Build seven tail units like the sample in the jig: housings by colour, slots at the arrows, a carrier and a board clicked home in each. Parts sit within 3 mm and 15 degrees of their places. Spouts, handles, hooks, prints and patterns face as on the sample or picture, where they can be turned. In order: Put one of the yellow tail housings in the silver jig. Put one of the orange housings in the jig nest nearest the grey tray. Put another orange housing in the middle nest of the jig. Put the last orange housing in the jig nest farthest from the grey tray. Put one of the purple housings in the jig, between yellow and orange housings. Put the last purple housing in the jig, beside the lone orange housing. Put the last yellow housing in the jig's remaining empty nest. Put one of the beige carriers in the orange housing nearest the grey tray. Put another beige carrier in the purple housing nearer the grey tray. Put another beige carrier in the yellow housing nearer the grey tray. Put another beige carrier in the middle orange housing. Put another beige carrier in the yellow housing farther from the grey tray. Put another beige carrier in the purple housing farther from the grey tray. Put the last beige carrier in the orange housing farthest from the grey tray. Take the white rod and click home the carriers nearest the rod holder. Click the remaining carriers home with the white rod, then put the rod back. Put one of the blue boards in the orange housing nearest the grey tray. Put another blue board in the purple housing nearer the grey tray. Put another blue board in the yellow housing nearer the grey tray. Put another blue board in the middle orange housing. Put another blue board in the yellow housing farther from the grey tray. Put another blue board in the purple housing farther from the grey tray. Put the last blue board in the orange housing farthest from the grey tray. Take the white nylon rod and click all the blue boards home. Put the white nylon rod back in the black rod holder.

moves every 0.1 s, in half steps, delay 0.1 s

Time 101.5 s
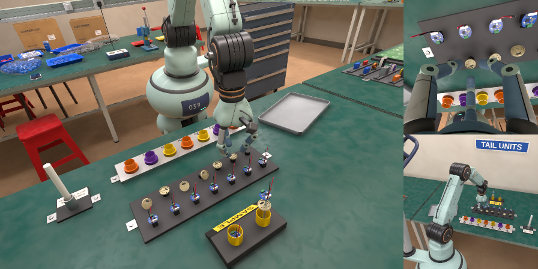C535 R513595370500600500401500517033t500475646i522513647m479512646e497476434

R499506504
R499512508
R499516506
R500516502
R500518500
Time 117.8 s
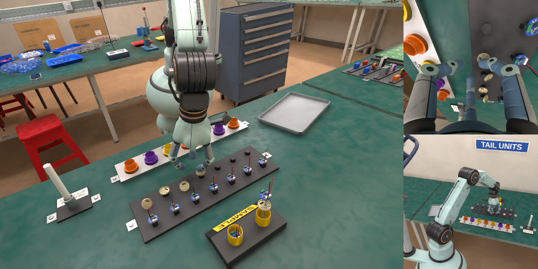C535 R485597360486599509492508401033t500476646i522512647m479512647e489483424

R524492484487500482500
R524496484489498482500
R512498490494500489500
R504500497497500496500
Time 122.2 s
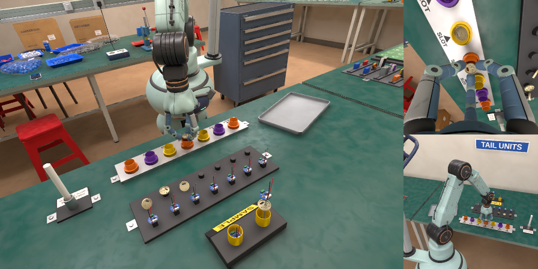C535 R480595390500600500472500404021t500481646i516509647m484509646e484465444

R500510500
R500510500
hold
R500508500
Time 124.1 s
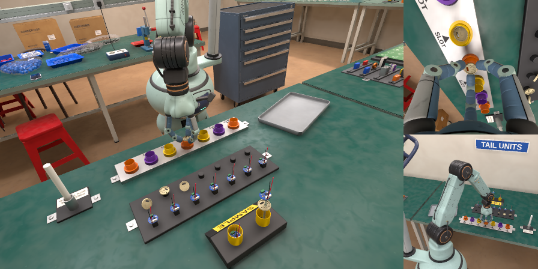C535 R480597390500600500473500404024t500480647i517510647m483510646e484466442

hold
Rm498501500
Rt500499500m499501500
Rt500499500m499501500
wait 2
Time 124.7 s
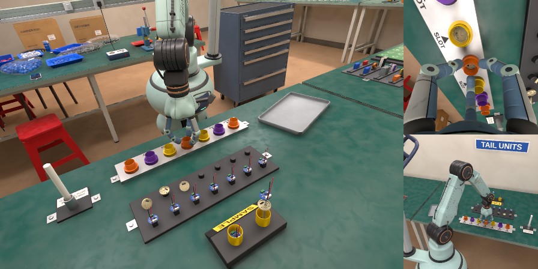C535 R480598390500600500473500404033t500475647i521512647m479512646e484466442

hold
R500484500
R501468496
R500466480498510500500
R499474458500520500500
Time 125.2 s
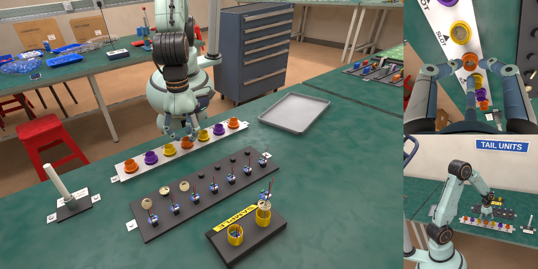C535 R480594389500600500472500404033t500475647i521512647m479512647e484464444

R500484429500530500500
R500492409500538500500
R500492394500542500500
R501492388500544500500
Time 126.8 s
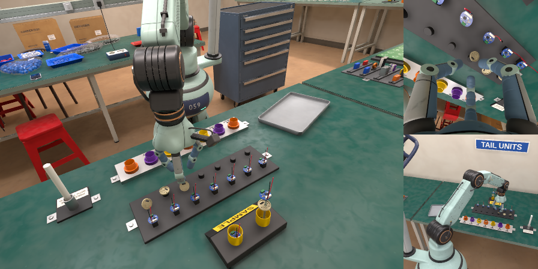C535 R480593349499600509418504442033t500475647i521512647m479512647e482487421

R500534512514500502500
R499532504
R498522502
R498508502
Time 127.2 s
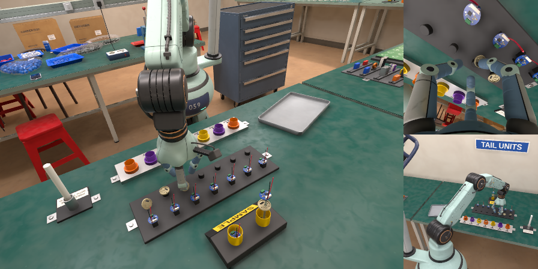C535 R480600351498598518419509443033t500475647i521512647m479512647e482495416

R499502506
R499500508
R498496511
R498496511
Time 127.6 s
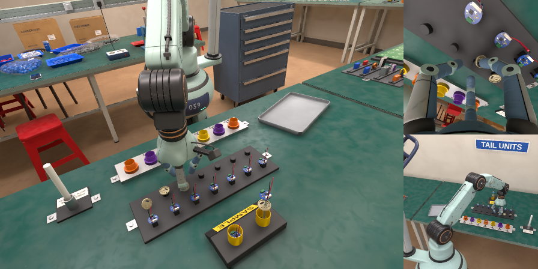C535 R479599353498599517419508442036t500475647i524514648m479512647e482493417

R497496509i497498499
R497496509i496498498
R498498513
R498500514i495497498
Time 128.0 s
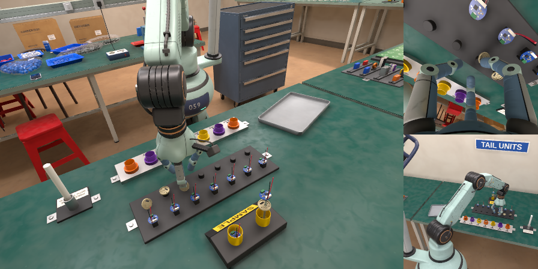C535 R479599355498599517419509443034t500475647i523513646m479512647e482491418

R498500513i497499499
R496500513i500500501
R497498509
R499496504
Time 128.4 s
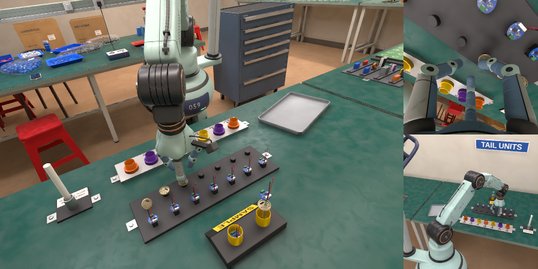C535 R478598357498598517419509443033t500475647i521512647m479512647e482489419

R500490502
R502484498498500500500
R502484487490500500500
R504486475481500497500
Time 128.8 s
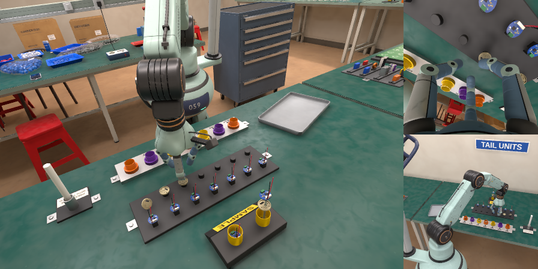C535 R479596357498599516419508442033t500475647i521512647m479512647e482488420

R503492471479500498500
R503496471479500498500
R503498481486500498500
hold
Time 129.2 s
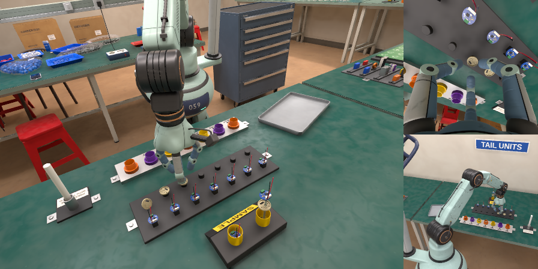C535 R479595350500600501419501442033t500475647i521512647m479512647e482485422

hold
hold
R498514500
R498526500
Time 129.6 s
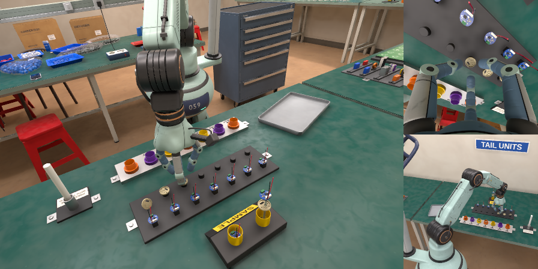C535 R479595350500600500419500442033t500475647i521512647m479512647e482484423

R498528502
R500524500
R500516500
R500510500
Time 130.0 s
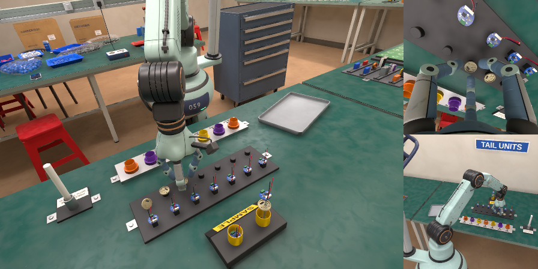C535 R479600350500600500419500442033t500475647i521512647m479512647e482487421

R500506500
hold
hold
Rt500505500i495497500m504497500
hold
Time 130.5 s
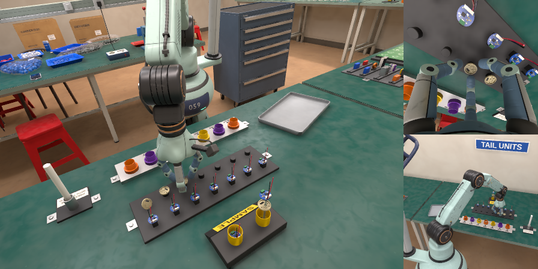C535 R479601350500600500419500442033t500475647i521512647m479512647e482488420

Rt500505500i495497500
Rt500505500i495497500m504498500
Rt500505500i495497500m504498500
Rt500500499i499499499m502499500
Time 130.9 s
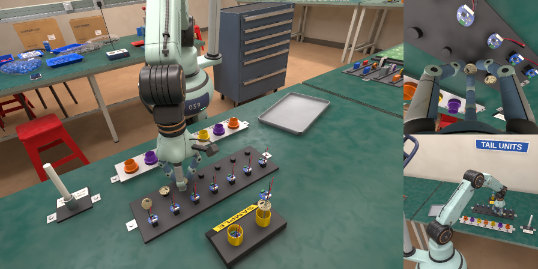C535 R479601350500600500419500442023t500481647i516510647m483510647e482488420

Rt500502498i496498497m503498498
hold
Rt500503499i496498498
Ri497498499
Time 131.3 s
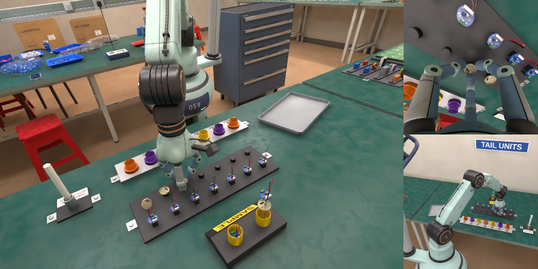C535 R479601350500600500419500442021t500481646i515509646m483509647e482488420

Rm503499499
hold
hold
R501486504500498500500
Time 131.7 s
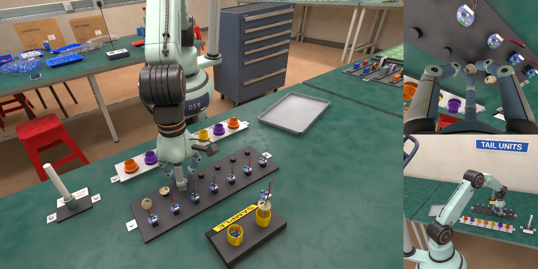C535 R479601350500600500419500442021t500481646i516509647m483509646e482488420

R498472511500496500500
R487468533500488500500
R477474557500480500500
R469480580500474500500
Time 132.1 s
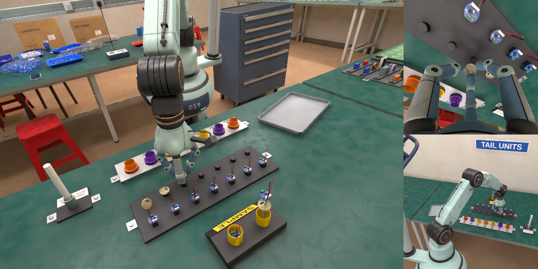C535 R478597353500600500421500438021t500481646i516509647m483510646e481483424

R464484596500472500500
R464488594502472502500
R468492583502474502500
R477500563502476500500
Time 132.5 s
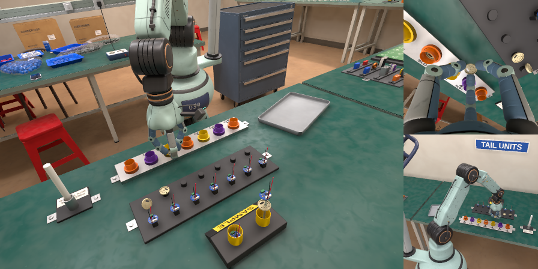C535 R471593373500600499436499424021t500481646i516509647m483510647e479471435

R483506544502480500500
R492506522
R497502507500496502500
R500500500
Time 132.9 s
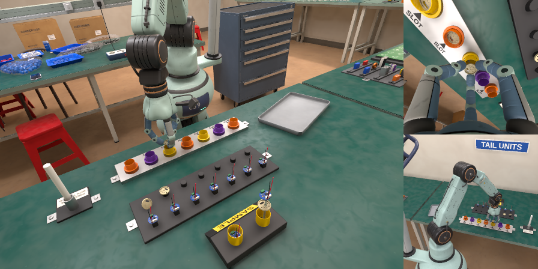C535 R467594383500600500447500415021t500481646i516509647m483510647e478467440

hold
R500502500
R502508498500494500500
R502514498500490500500
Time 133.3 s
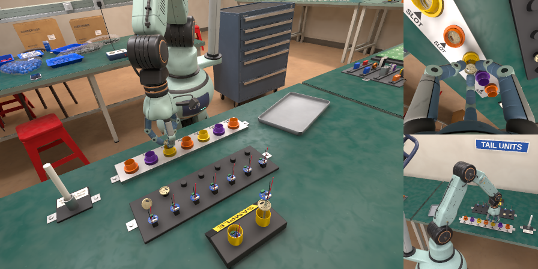C535 R467594383500600500448500415021t500481646i516509647m483510646e478467440

R502514498
R500512500500498500500
R500510500
R500510500
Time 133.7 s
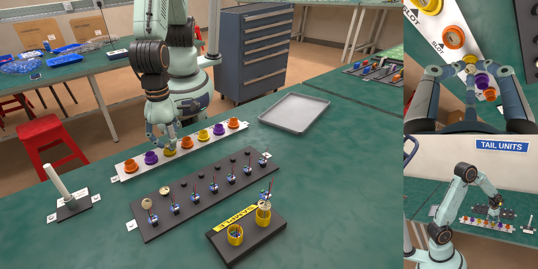C535 R467597382500600500451500413021t500481646i516509647m483510646e478468438

hold
hold
hold
hold
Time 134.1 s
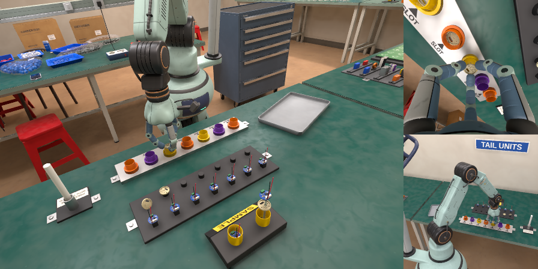C535 R467597382500600500451499413021t500482646i516509646m483509646e478468438

hold
Rt500501500i498499499
Ri499500500m501499500
R500510500t500499500i501501500m499501500
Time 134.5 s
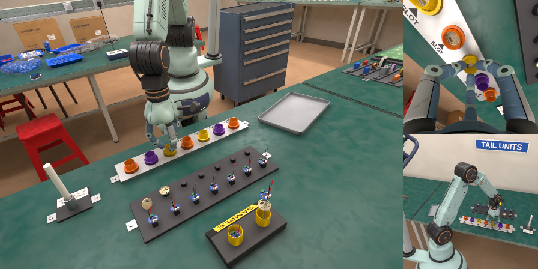C535 R467597382500600500451499413021t500482646i516509646m483509646e478468438

Rt500497500i503502500m497502500
Rt500495500i504502500m496502500
hold
Ri503502500
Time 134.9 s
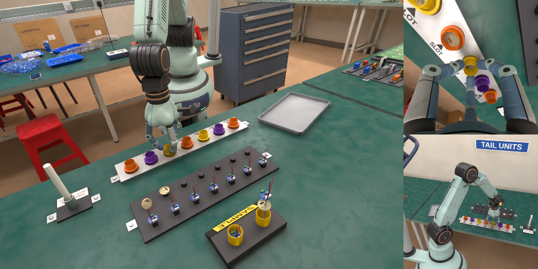C535 R467598382500600500451500413028t500478646i519511647m480511647e478469437

hold
Rm500501500
Rt500499500
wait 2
R500484500
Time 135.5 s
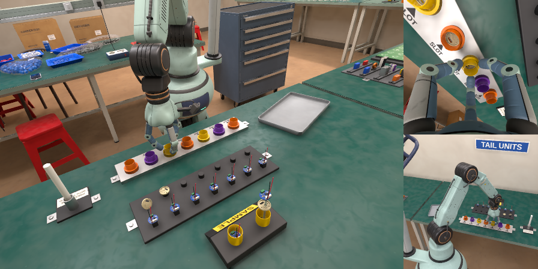C535 R467598382500600500451500413034t500475646i522512647m479513647e478469437

R500470498500502500500
R501470482500512500500
R501478459500524500500
R501492435502536498500
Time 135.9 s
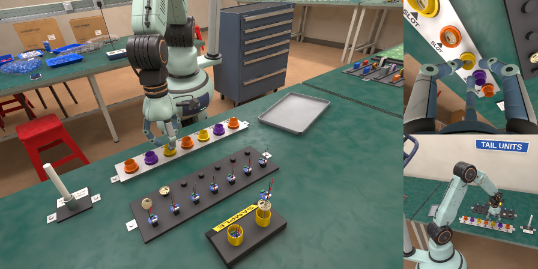C535 R467593380500600500446499416034t500475646i522512647m479513647e478467439

R500502417500546498500
R501506400500552500500
R501504392500554500500
R501504402498554500500
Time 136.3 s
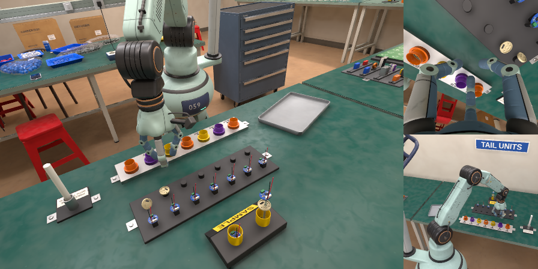C535 R467593360500600501420501440034t500475646i522512647m479513647e477476430

R500504419498552500500
R499504437498544500500
R500504455498536500500
R500504476498522498500
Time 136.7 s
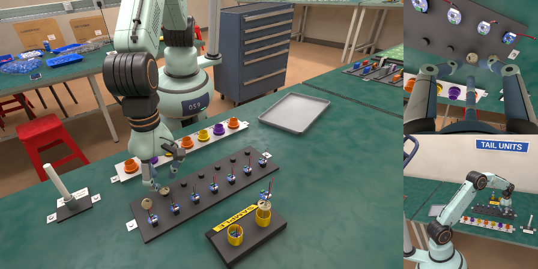C535 R467594344500600501404500472034t500475646i522512647m479513647e476488420

hold
hold
hold
R503506506
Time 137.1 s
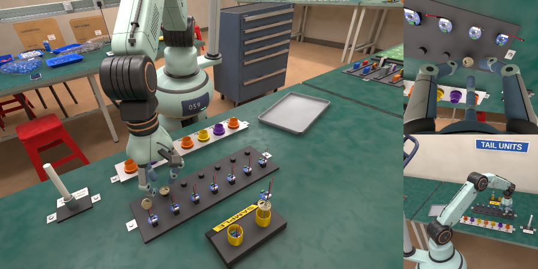C535 R467594342500600500403500478034t500475646i522512647m479513647e476490418

R506514511
R506518509
R503520504
R500522500
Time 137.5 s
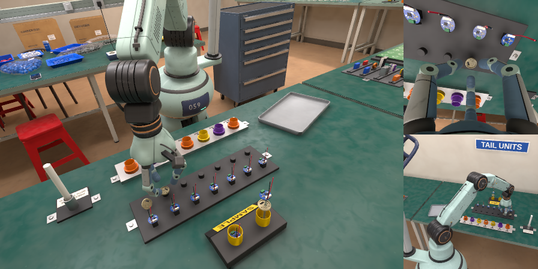C535 R468597344500600500403500478034t500475646i522512647m479513647e476490419

R500520498
R500516500
R500512500
hold
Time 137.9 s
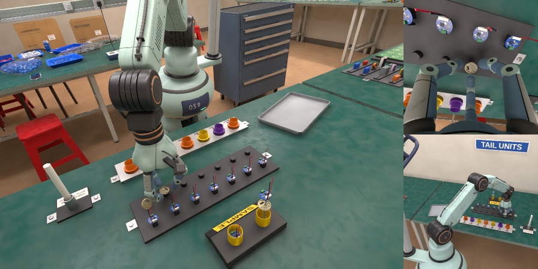C535 R468601344500600500403500478034t500475646i522512647m479513647e476492417

R500502500
Rt500505500i496497500m504497500
hold
Rt500505500i496497500m504497500
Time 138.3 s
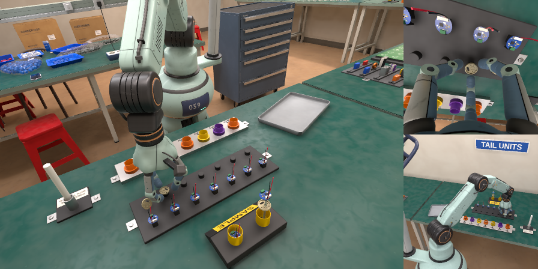C535 R468601344500600500403500478030t500477647i520511647m480512647e476493417

Rt500505500i495498500m505498500
Rt500505500i495498500m505498500
Rt500505500i495498500m505498500
Rt500502499i497498498m503498498
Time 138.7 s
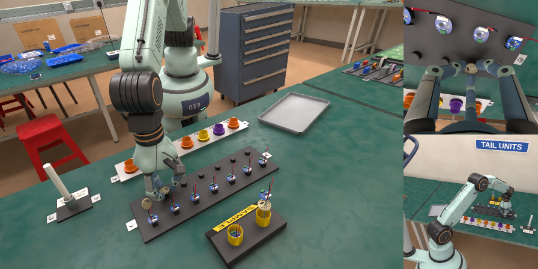C535 R468601344500600500403500478021t500482647i516510648m484510648e476492417

hold
hold
hold
hold
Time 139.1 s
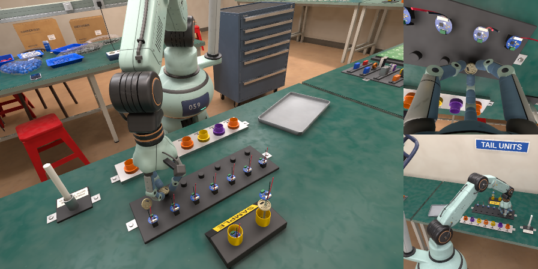C535 R468601344500600500403500478021t500482647i516509647m484509647e476492417

R498486502500494502500
R496472511500486502500
R485470533500466500500
R473474555500446500500
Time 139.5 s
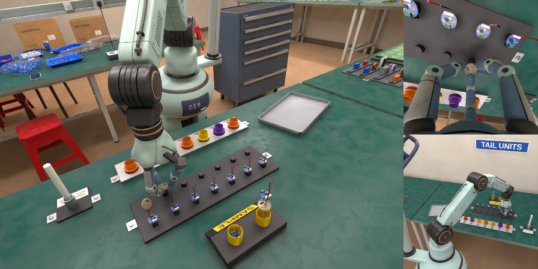C535 R468598345500600500405500470021t500482647i516509647m484509646e476490418

R463478578500430500500
R459482592502420500500
R459488592502420502500
R464494584500422502500
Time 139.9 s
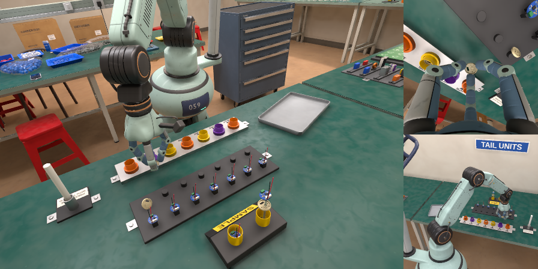C535 R460593363500600500434500425021t500482647i516509647m484509646e474478428

R472500562500432502500
R479506540502444502500
R489506520502468500500
R497502509502490500500
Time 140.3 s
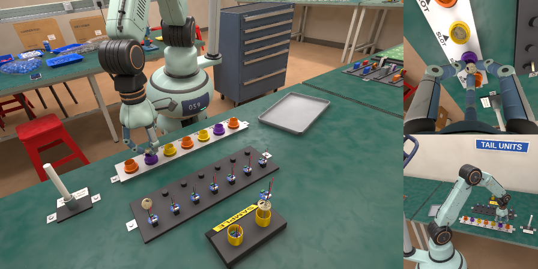C535 R454594375500600499476499403021t500482647i516509646m484509646e472471435

hold
hold
R500508498500494500500
R500516498500488500500
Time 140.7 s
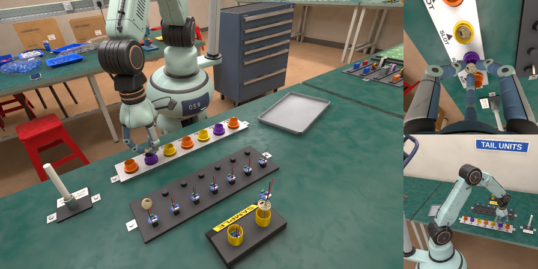C535 R454594376500600500476500403021t500482647i516509647m484509646e472471436

R502516498
R502512498
R500510500
R500510500
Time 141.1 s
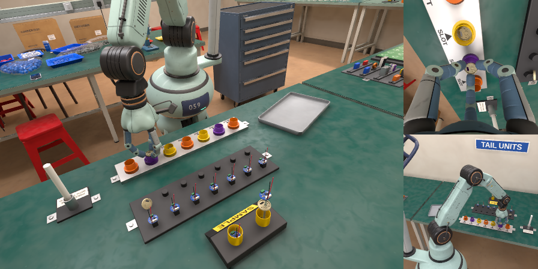C535 R454597375500600500481500402021t500482647i516509646m484509646e472472434

hold
R500508500
hold
hold
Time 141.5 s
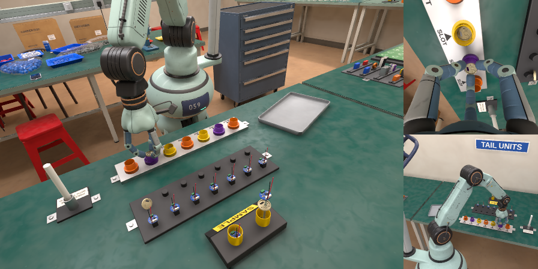C535 R454597375500600500481500402021t500482647i516509646m484509646e472472433

Rt500501500i499499500m501499500
Rt500500501i499500500m501500500
R500510500t500498500i502501500m498501500
Rt500496500i504502500m496502500
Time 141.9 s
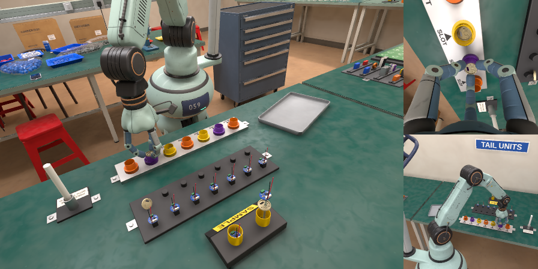C535 R454597375500600500481500402022t500481647i517509646m484509646e472472433

Rt500496499i505503500m495503500
hold
Rt500497500i501501500
hold
Rt500499500
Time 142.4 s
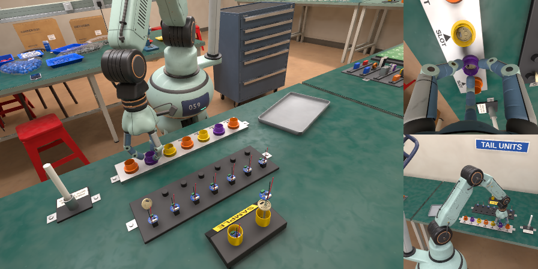C535 R454598375500600500481500402033t500476647i521512646m479512646e472473433

Ri501500500
Rm500500501
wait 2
R500484500
R500470498
R501470482
R505478459500498500500
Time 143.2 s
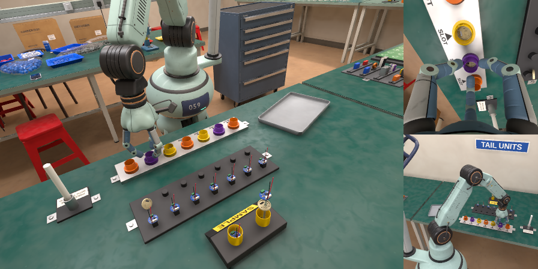C535 R454595375500600500481500402033t500475646i522512646m478512647e472471434

R507492434
R509500415500496500500
R511506401500496500500
R512506392500496500500
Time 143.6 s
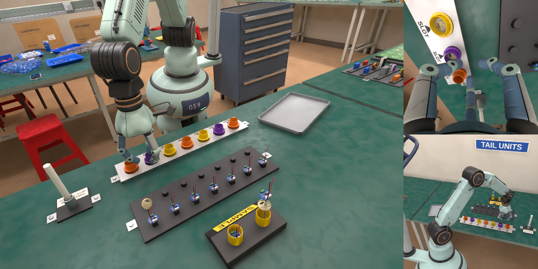C535 R456592359500600500483500401033t500475646i522512646m478512647e472480426

R511504401
R510502417498496500500
R507504438
R504506455498498500500
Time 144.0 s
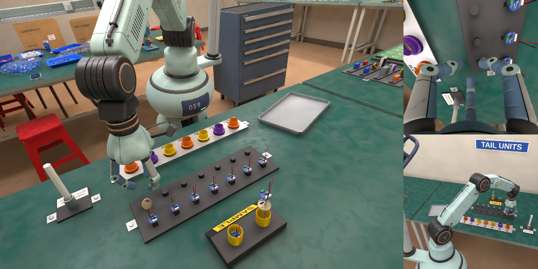C535 R458593341500600501485501401033t500475646i522512646m478512647e471492417

R502504477
hold
hold
hold
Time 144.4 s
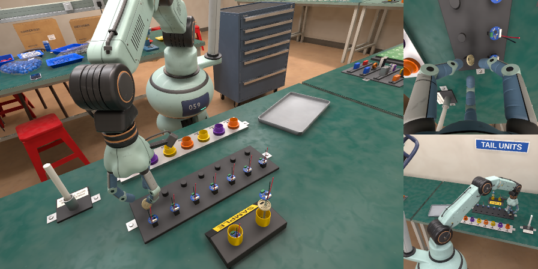C535 R458594335500600500486500401034t500475646i522512646m478512647e471498414

R492508503511500514500
R485514509521500527500
R489520508516500522500
R493520505506500509500
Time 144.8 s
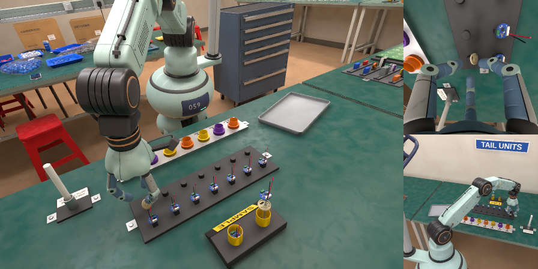C535 R457595336490599508486506401034t500475646i522512646m478512647e472502412

R491514508
R490508510
R490504510
R492502510
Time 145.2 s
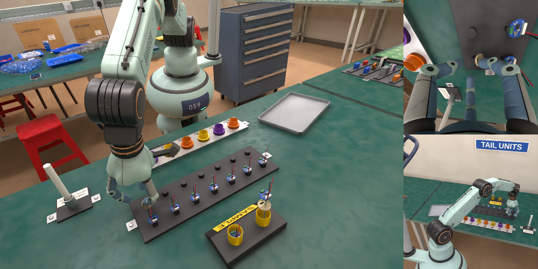C535 R454598338486599510486508401034t500475646i522512646m478512647e473504411

R490500510
R490500510i500500501
R492500510i500501501
R494500509
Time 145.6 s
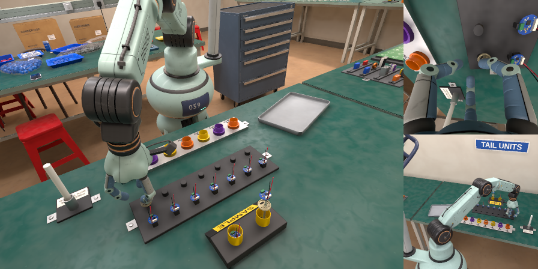C535 R452598340486599510486508401033t500475646i522512646m478512647e472502412

R495500507
R498496502
R500490500
R502486500500500498500
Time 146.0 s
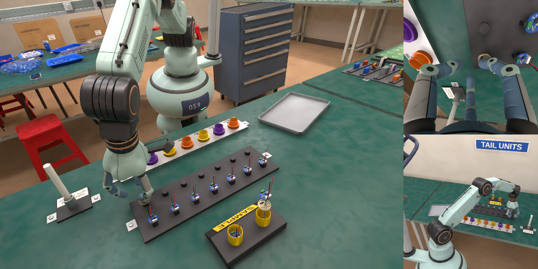C535 R451598341486599510486508401033t500475646i522513647m478512647e471500413

R509484492495500493500
R518486485489500486500
R523492482487500482500
R522496484487500484500
